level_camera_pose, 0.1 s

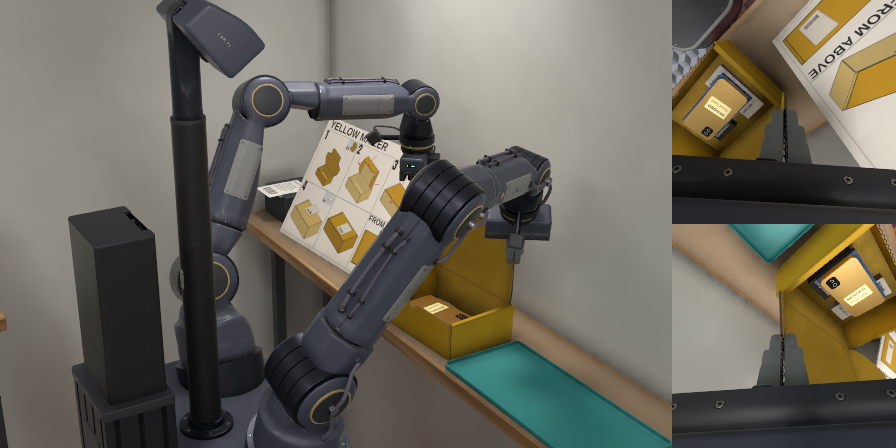R 317 746 1669, 5 89 46, -99 0 12, 2. L 157 740 1901, 1 100 1, 26 -1 96, 2. Base. Camera 939, 0 38 93, 100 1 0
R579686667505589546401500512002 L539685725501600501526499596002 B500500500

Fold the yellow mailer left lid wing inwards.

R577686668512589544403500526000 L539685724500600501511499599000
